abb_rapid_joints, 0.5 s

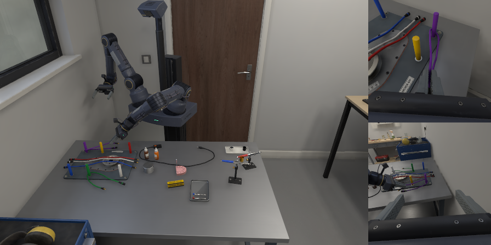R joints 89 11 -7 135 64 80 11, 237 -384 244, 90 30 -33, 32 -95 1, 110. L joints 2 79 33 111 22 -47 106, 455 -121 53, 55 -50 -67, -68 -74 -1, 5. Torso joints 582. Base. Camera 1440 993 972, -76 -43 -49, -48 88 -3
T_ROB_R: MoveAbsJ [89.1,11.3,-7.2,135.1,63.9,79.5,10.7], vmax, fine, tool0;
T_ROB_R: g_MoveTo 110.0;
T_ROB_L: MoveAbsJ [1.5,78.7,33.3,111.5,22.2,-46.9,105.6], vmax, fine, tool0;
T_ROB_L: g_MoveTo 5.1;
Set_torso [581.7];
Set_base [0.0,0.0,0.0];

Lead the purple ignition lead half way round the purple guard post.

T_ROB_L: MoveAbsJ [6.2,82.5,31.3,115.4,14.3,-51.2,107.7], vmax, fine, tool0;
T_ROB_L: g_MoveTo 0.0;
Set_base [0.0,-0.1,0.0];
